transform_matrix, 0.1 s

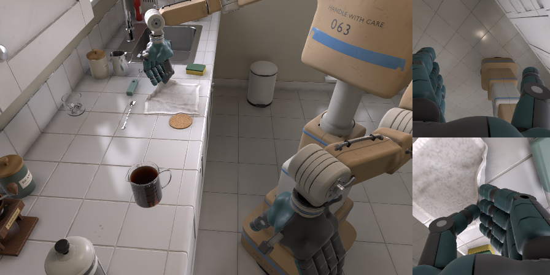R 364 -701 82, -1 1 -100, 19 -98 -1, 0, tips 0 -15 181, 43 7 184, 14 7 184, -14 7 184, -43 7 184. L 653 241 181, 0 0 -100, 0 -100 0, 156, tips 0 97 180, 43 -93 183, 14 -93 183, -14 -93 183, -43 -93 183. Camera 999 372 817, -48 -57 -67, -76 65 0
right matrix: 0.981 0.192 -0.014 0.364 0.192 -0.981 0.012 -0.701 -0.011 -0.015 -1.000 0.082; gripper: 0.000; thumb: 0.000 -0.015 0.181; index: 0.043 0.007 0.184; middle: 0.014 0.007 0.184; ring: -0.014 0.007 0.184; little: -0.043 0.007 0.184
left matrix: 1.000 0.000 -0.002 0.653 0.000 -1.000 0.002 0.241 -0.002 -0.002 -1.000 0.181; gripper: 0.156; thumb: 0.000 0.097 0.180; index: 0.043 -0.093 0.183; middle: 0.014 -0.093 0.183; ring: -0.014 -0.093 0.183; little: -0.043 -0.093 0.183

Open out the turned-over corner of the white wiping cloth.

right matrix: 0.981 0.192 -0.009 0.368 0.192 -0.981 0.010 -0.722 -0.007 -0.012 -1.000 0.078; gripper: 0.001; thumb: 0.000 0.011 0.167; index: 0.043 -0.004 0.179; middle: 0.014 -0.004 0.179; ring: -0.014 -0.004 0.179; little: -0.043 -0.004 0.179
left matrix: 1.000 0.000 -0.001 0.653 0.000 -1.000 0.001 0.241 -0.001 -0.001 -1.000 0.181
